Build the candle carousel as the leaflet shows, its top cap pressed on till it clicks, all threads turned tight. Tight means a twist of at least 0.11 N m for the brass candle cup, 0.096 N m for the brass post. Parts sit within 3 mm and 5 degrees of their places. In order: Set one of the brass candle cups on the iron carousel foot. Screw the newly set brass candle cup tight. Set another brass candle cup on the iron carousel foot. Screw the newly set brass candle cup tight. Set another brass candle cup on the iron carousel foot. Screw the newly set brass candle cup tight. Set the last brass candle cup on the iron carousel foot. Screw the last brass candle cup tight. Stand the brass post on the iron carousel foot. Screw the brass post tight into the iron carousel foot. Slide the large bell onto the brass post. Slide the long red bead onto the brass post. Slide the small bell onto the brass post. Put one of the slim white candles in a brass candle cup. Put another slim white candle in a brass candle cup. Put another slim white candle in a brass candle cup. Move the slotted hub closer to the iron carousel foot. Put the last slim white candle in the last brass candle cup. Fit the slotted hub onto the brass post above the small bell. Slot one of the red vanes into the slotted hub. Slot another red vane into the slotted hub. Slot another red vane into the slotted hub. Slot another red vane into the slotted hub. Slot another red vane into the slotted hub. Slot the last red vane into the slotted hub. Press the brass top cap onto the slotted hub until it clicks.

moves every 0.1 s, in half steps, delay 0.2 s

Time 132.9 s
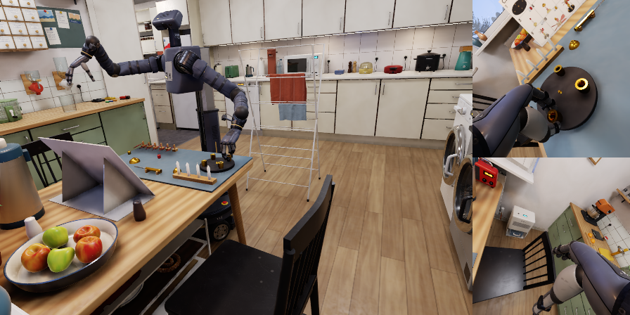C520 R282517650500600500415500447096t515488623i521606624m504606625r487607622l472604602e294508734 L482614569501600500571500571018t515471624i524438626m506439625r490459557l479460552e498554664

L503498502502608501500t500492498i499508498m500506498r500499499
L505498503502562501500t500497500i500502500m500502500r501500500l500501500
L505498503502506501500t500501500i500499500m500499500
L505498503503446499500t500502500i499498500m500498500r500501501
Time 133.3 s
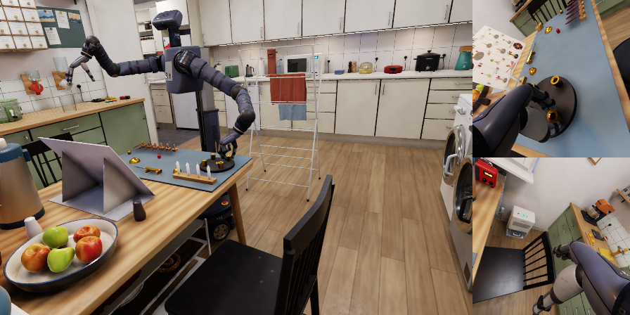C520 R282517650500600500415500447096t515488623i521606624m504606625r487607622l472604602e294508734 L482614569500600499600500499018t515471624i524438626m506439626r490458557l478459551e500548642

L505500503501402498500t500503499i499497499m500497499
L503500502501382498500t500505500i500495500m500496500l501500501
L503500499500380500500t500504500i500494499m500494499r500500504l500500503e474544605
L501498498499386502500m500495498r500501504l500501503e455556589
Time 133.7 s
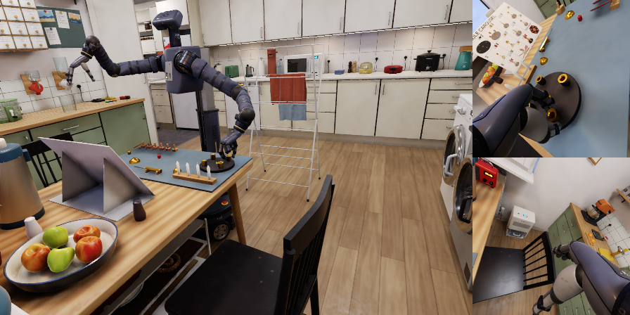C520 R282517650500600500415500447096t515488623i521606624m504606625r487607622l472604602e294508734 L483614570500600500591500542025t515474624i524434626m506433626r490459557l478460552e501550650

L499498497499392502500i500498499m500497499r500502503l500501505
L499498497498400499500r500500504
R499500502 L499500497498406499500i500501500m500501500l501500504
L499500497500408500500m500501500r500499503
